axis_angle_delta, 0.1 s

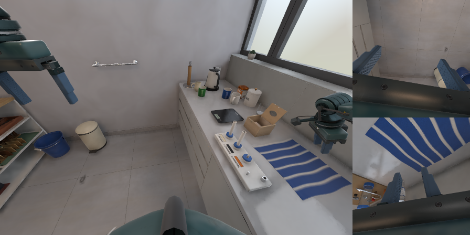R 419 -610 208, -13 -39 -91, 95 -30 0, 38. L 379 316 461, 0 0 -100, 0 100 0, 110. Base. Camera 116 -1 605, 79 -1 -62, -1 -100 0

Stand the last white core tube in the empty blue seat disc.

right position: 0.0 0.0 0.0
base: 0.0 0.0 -0.5
